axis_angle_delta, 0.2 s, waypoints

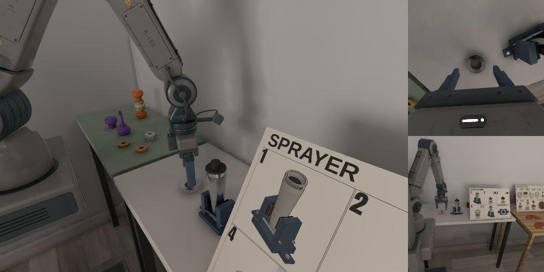R 428 -167 59, 0 0 -100, -38 -93 0, 80. Base. Camera 176 -656 411, 49 77 -42, 83 -56 -6

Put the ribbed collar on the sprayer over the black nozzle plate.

position: 0.0 0.0 -2.2; gripper: 7.6
base: 0.0 0.0 0.0
